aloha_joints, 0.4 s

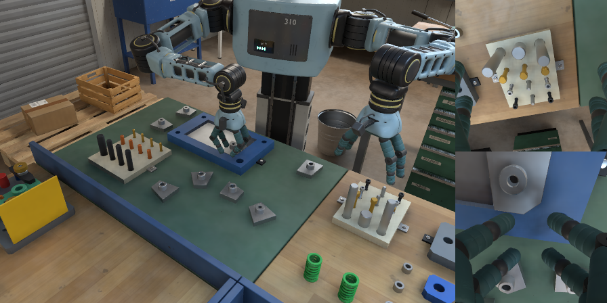R joints 74 30 -85 110 76 -91 -4, 398 -51 946, 0 1 -100, 12 99 1, 27, tips 19 -22 131, 19 22 131, -19 18 130, -19 -18 130. L joints 96 55 -86 85 -87 99 -90, 525 319 1086, 0 0 -100, -50 -86 0, 112, tips 19 66 131, 19 -66 131, -19 -66 131, -19 66 131. Torso joints 746. Base. Camera 1252 258 1570, -77 -28 -57, -35 94 1
[1.684, 0.963, -1.503, 1.485, -1.521, 1.734, -1.569, 1.00, 0.019, 0.066, 0.131, 0.019, -0.066, 0.131, -0.019, -0.066, 0.131, -0.019, 0.066, 0.131, 1.290, 0.522, -1.490, 1.920, 1.324, -1.583, -0.062, 0.24, 0.019, -0.022, 0.131, 0.019, 0.022, 0.131, -0.019, 0.018, 0.130, -0.019, -0.018, 0.130, 0.746, 0.000, 0.000, 0.000]

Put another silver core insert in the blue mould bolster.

[1.683, 0.965, -1.503, 1.488, -1.520, 1.733, -1.568, 1.00, 0.019, 0.066, 0.131, 0.019, -0.066, 0.131, -0.019, -0.066, 0.131, -0.019, 0.066, 0.131, 1.340, 0.253, -1.467, 1.362, 1.336, -1.565, -0.084, 0.24, 0.019, -0.022, 0.131, 0.019, 0.022, 0.132, -0.019, 0.022, 0.131, -0.019, -0.021, 0.131, 0.747, 0.000, 0.000, 0.000]
